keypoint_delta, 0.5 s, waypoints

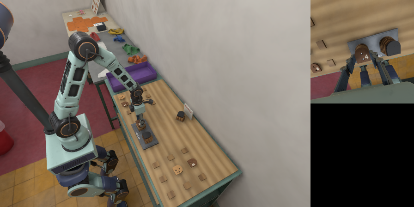R -130 897 684, 0 100 0, 43 0 -90, 52. Base. Camera 995, -2 73 68, 100 3 0

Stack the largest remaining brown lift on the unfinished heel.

R501530500493500512504500490
